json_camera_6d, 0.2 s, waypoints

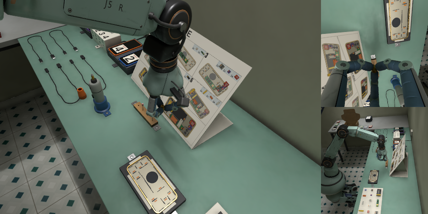R 5 8 535, -1 66 75, -100 -4 3, 7, tips 0 -12 131, 10 5 131, -10 6 131. Base. Camera 561, 1 -66 -75
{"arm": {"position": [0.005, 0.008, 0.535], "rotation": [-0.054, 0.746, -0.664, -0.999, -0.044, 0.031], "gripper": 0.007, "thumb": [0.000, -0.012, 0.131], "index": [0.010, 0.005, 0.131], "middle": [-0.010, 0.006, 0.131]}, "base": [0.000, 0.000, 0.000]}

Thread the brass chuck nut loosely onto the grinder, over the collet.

{"arm": {"position": [-0.045, -0.025, 0.550], "rotation": [0.282, 0.722, -0.631, -0.959, 0.200, -0.200], "gripper": 0.000, "thumb": [0.000, -0.007, 0.128], "index": [0.003, 0.001, 0.126], "middle": [-0.003, 0.002, 0.126]}, "base": [0.000, 0.000, 0.000]}
